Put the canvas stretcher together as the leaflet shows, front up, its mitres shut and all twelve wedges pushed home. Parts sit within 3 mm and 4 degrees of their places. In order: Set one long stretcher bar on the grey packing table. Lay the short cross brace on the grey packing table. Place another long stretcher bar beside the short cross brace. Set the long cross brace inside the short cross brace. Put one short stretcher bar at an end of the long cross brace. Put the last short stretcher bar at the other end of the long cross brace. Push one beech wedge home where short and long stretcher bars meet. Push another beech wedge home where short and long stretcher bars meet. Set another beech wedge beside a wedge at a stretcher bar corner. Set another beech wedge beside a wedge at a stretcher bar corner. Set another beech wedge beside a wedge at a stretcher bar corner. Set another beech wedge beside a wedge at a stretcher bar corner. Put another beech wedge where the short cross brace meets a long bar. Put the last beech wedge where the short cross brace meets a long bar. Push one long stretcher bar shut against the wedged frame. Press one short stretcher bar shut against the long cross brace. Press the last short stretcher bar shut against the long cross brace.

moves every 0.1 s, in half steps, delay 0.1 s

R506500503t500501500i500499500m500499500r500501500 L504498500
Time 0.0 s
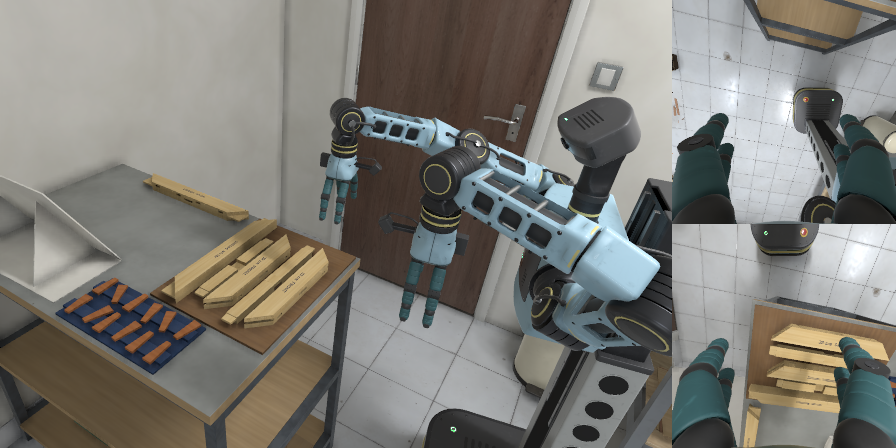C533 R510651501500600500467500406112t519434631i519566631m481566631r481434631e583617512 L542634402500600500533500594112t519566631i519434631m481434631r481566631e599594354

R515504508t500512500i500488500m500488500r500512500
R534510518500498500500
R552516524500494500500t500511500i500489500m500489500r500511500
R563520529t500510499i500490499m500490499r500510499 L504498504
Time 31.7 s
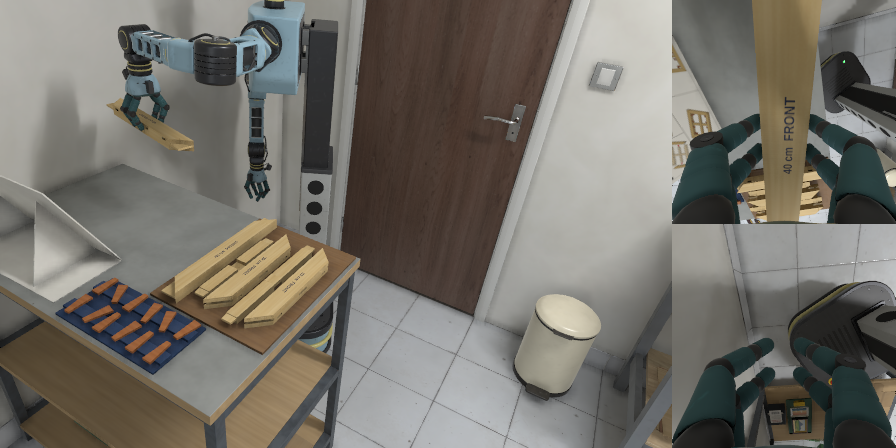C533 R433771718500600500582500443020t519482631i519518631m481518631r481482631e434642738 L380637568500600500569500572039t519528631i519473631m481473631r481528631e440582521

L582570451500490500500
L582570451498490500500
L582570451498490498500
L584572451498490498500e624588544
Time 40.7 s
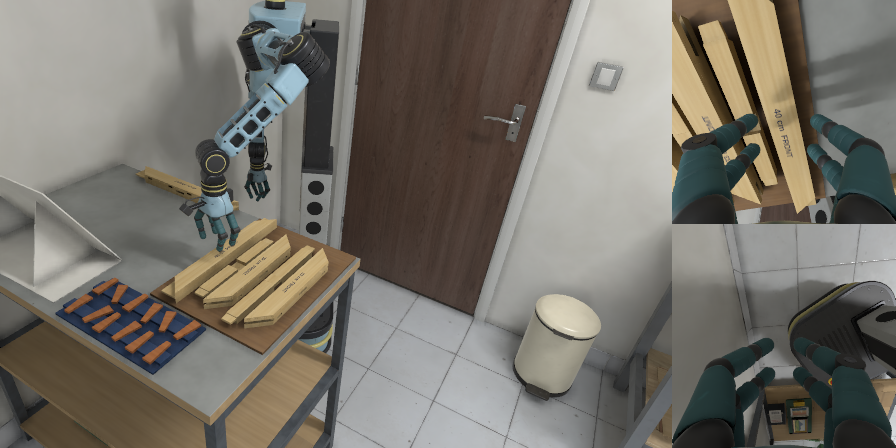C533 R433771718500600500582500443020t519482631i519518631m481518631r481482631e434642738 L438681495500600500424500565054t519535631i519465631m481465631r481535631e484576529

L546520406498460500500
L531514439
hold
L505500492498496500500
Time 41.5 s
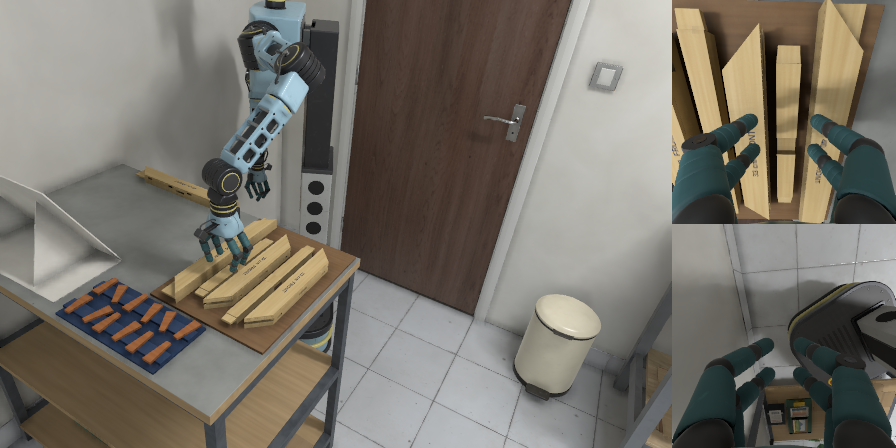C533 R433771718500600500582500443020t519482631i519518631m481518631r481482631e434642738 L444684482500600500413500550053t519534631i519465631m481465631r481535631e482580527

L523490472484500476500
L535488458478500465500t500495500i500505500m500505500r500495500
R500500502 L537492452476500459500t500498500i500503500m500503500r500497500
L528506461481500468500t500490498i500516497m500516497r500484497
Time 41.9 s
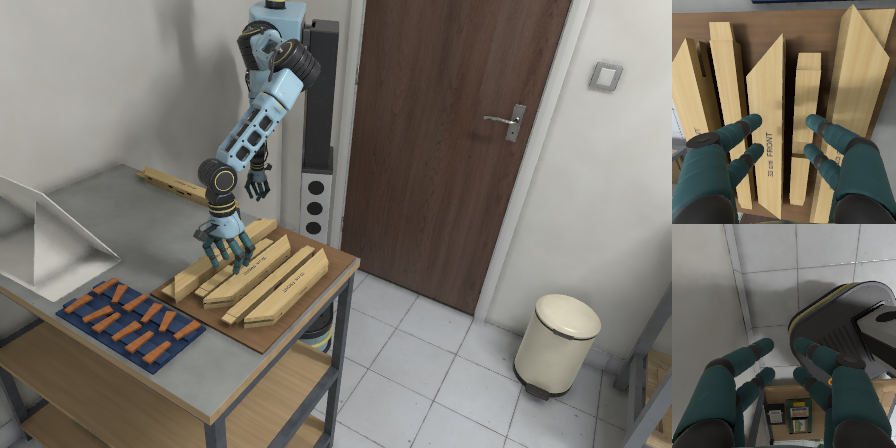C533 R433771718500600500582500443020t519482631i519518631m481518631r481482631e434642738 L449682476516598491415518549042t519529631i519471631m481471631r481530631e477577525

L519524478t500498500i500504500m500504500r500496500
L509532493t500489498i500516496m500516496r500484496
L504530500t500504501i500494501m500494501r500506501e485516494
L502524502
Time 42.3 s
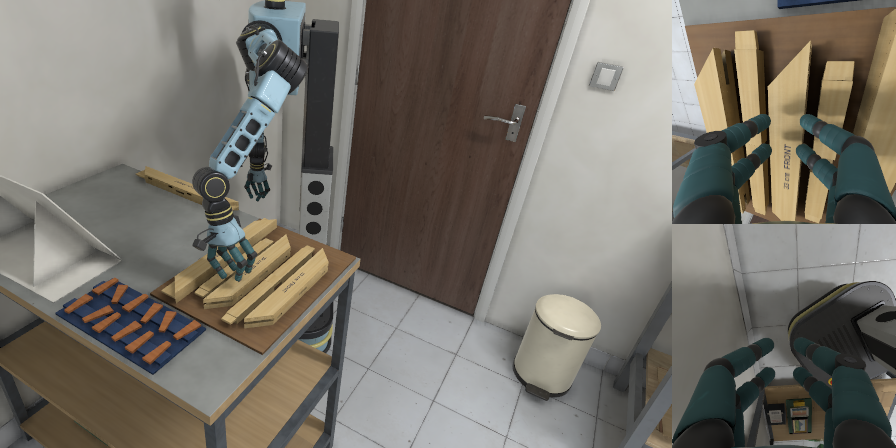C533 R433771718500600500582500443020t519482631i519518631m481518631r481482631e434642738 L451686473524596487417527548025t519522630i519481629m481481629r481519629e472578523

L500520502i500491502m500491502r500509502
L500514502
L502508500r500502501
L506502499
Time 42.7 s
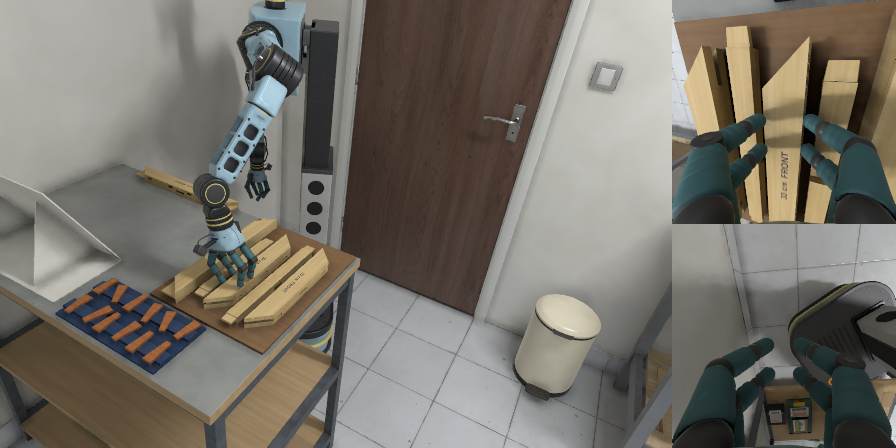C533 R433771718500600500582500443020t519482631i519518631m481518631r481482631e433642738 L451690473524596486417528548038t519528631i519473631m481473631r481527631e470581523

L510500497
L515498494
L519498492
L519498492
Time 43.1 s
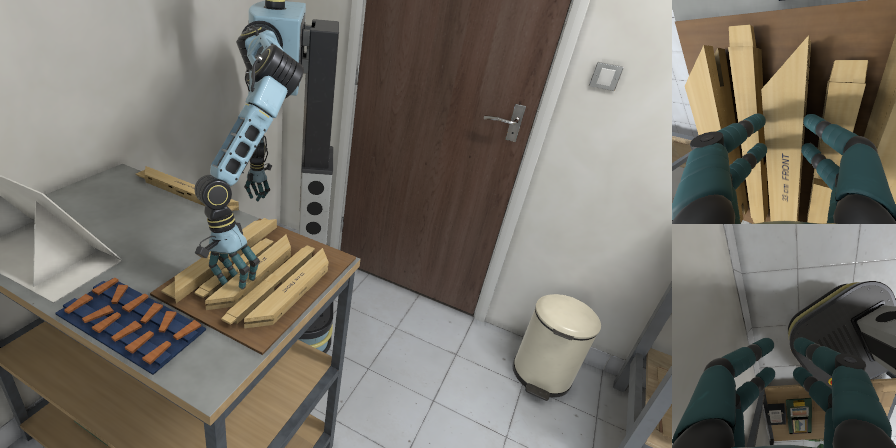C533 R433771718500600500582500443020t519482631i519518631m481518631r481482631e433642738 L453690472524596486417528548039t519528631i519473631m481473631r481528631e470581523

L519500492
L515500496
L508498497r500499499
L504486500r500498499
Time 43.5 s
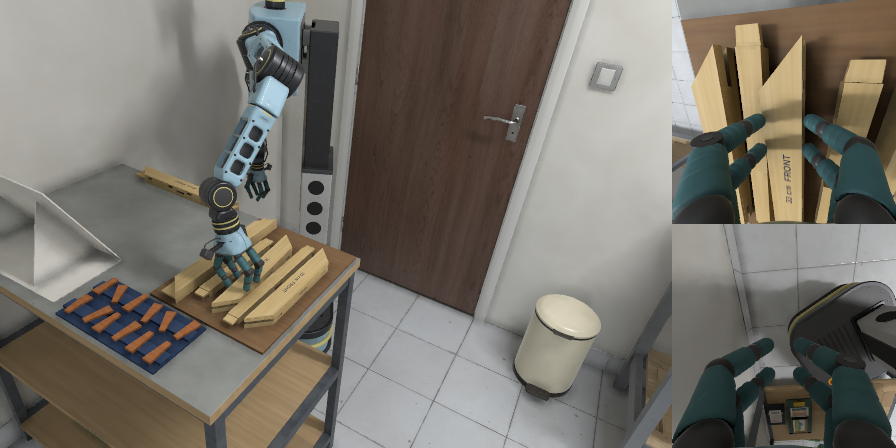C533 R433771718500600500582500443020t519482631i519518631m481518631r481482631e433642738 L455690471524596486417527548039t519528631i519473631m481473631r481529631e470581523

L502472502
L491466513503500506500
L477470528509500513500
L463478540512500521500
